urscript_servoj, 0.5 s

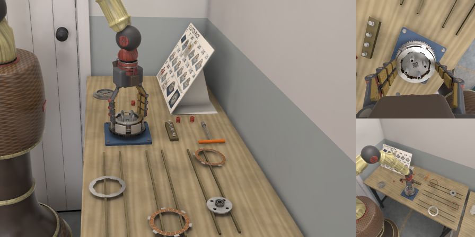R joints 22 20 37 92 0 31 35, 527 -200 895, -1 0 -100, -84 -54 0, 102. Torso joints 279. Base. Camera 556 -1539 1544, 10 89 -44, 99 -8 6
servoj([0.3844, 0.3461, 0.6439, 1.6139, 0.0018, 0.5403, 0.6125])
rq_move(58)
set_torso([0.279])
set_base([0.000, 0.000, 0.0000])

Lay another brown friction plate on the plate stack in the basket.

servoj([0.3845, 0.3483, 0.6414, 1.6110, 0.0067, 0.5480, 0.6090])
rq_move(35)
